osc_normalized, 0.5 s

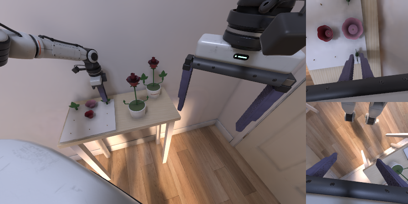R 372 0 300, 0 0 -100, 0 100 0, 128. L 480 535 49, 0 0 -100, 74 67 0, 19. Base. Camera 143 38 521, 64 33 -69, 45 -89 0

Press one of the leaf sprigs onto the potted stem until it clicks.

[0.000, 0.000, 0.000, 0.000, 0.000, 0.000, -1.00, -0.003, 0.001, -0.011, 0.000, 0.000, 0.000, 0.99, 0.000, 0.000, 0.000]
